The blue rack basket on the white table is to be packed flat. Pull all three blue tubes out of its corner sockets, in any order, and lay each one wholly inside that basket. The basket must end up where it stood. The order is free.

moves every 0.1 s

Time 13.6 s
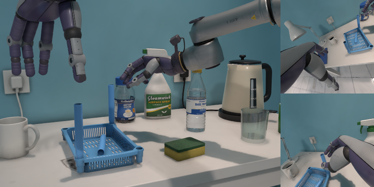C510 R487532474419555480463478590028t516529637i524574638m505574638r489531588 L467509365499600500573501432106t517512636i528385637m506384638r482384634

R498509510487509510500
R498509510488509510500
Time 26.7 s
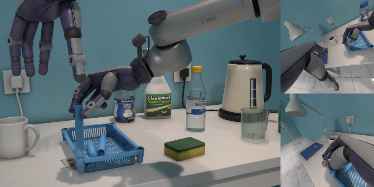C510 R466538409450564442423496563016t517535637i524567638m505566638r489531588 L467509365499600500573501432106t517512636i528385637m505384638r482384634

Rt500506498i500497499m500497499r500499497
Rt501510497i500495498m500495498r500498495
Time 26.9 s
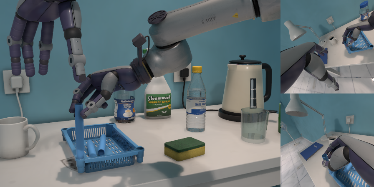C510 R466538409450564442423496563015t517535637i524567638m506566637r489531587 L467509365499600500573501432106t517512636i528385637m506384638r482384634

R500498500t501509497
R500496500t501509497i500495498m500495498r500499495
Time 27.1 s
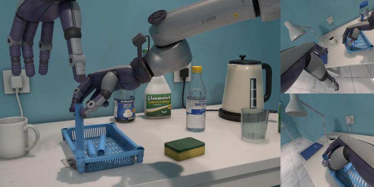C510 R466538409450564442423496563013t517536636i524566637m505565637r489529583 L467509365499600500573501432106t517512636i528385637m505384638r482384634

R500493500r500499495
R500491499t501509498r500499495
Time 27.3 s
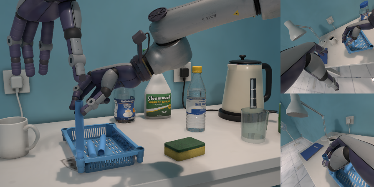C510 R466536409450564442423496563013t517536636i524566637m506565637r489528580 L467509365499600500573501432106t517512636i528385637m506384638r482384634

R500489499r500499495
R500488500r500499495
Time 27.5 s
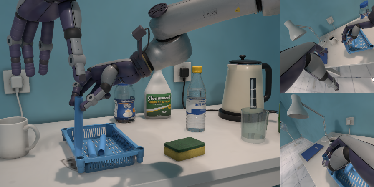C510 R466534409450564442423496563013t517536636i524566637m505565637r489528577 L467509365499600500573501432106t517512636i528385637m505384638r482384634

R500492500r500499495
R500497500r500500495
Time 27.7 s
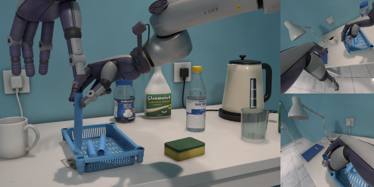C510 R466532409450564442423496563013t517536636i524566637m505565637r489527573 L467509365499600500573501432106t517512636i528385637m505384638r482384634

hold
hold
R500501500503499499500
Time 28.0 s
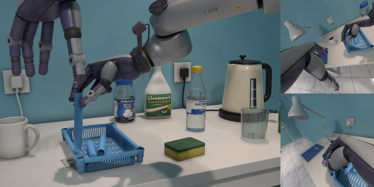C510 R466532409450564442423496563013t517536636i524566637m505565637r489528571 L467509365499600500573501432106t517512636i528385637m506384638r482384634

R501501499506497498500
R501501498510495497500
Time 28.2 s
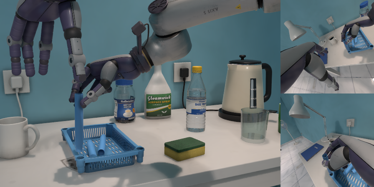C510 R466533409452568444421495561013t517536636i524566637m505565637r489528571 L467509365499600500573501432106t517512636i528385637m506384638r482384634

R501501499513494496500
R501502498516494494500
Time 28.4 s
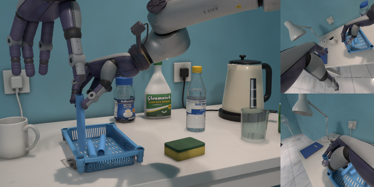C510 R466533409456574449418491557013t517536636i524566637m506565637r489528571 L467509365499600500573501432106t517512636i528385637m506384638r482384634

R501502497517493494500
R501502496517492494500
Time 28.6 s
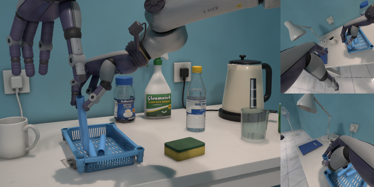C510 R467534408462582457415488551013t517536636i524566637m505565637r489528571 L467509365499600500573501432106t517512636i528385637m505384638r482384634

R502503497517492494500
R502503497516493494500
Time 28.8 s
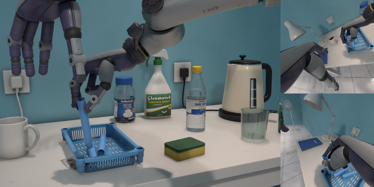C510 R468535408469589466411486544013t517536636i524566637m506565637r489528571 L467509365499600500573501432106t517512636i528385637m505384638r482384634

R502503499516493494500
R503505499517493494500
